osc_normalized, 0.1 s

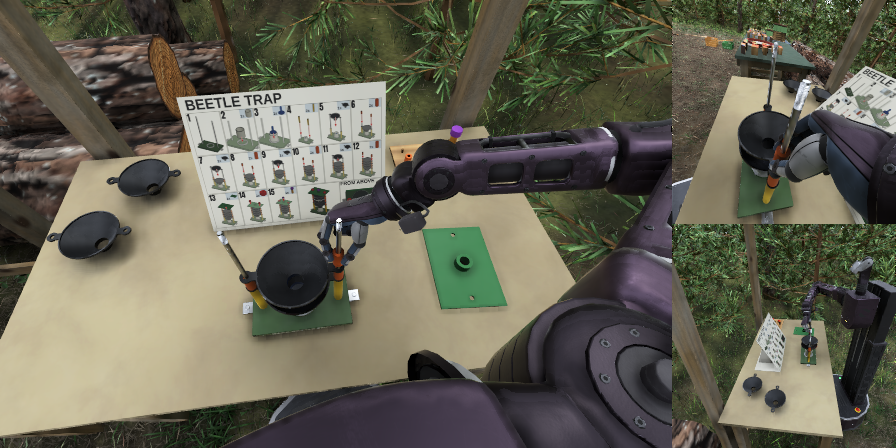R 324 -117 194, -33 34 -88, 71 70 1, 10, tips 13 28 105, 20 49 104, 5 51 105, -9 36 47, -19 35 43. Base. Camera 115 -29 636, 51 -20 -84, -37 -93 0

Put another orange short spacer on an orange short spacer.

[0.001, -0.001, -0.025, 0.000, 0.000, 0.000, 1.00, 0.000, 0.000, 0.000, 0.000, 0.000, 0.000, 0.000, 0.000, 0.000, 0.000, 0.000, 0.000, 0.000, 0.000, 0.000, 0.000, 0.000, 0.000]
